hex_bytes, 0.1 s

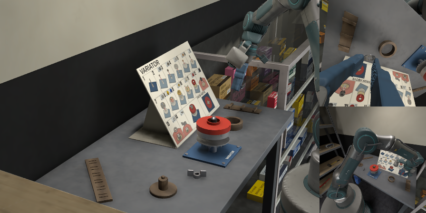R 283 590 1638, -26 96 -9, -30 -17 -94, 24. Base. Camera 719, 0 38 93, 100 1 0

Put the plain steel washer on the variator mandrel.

7F98FA7C37EA7C979BC7B800800800
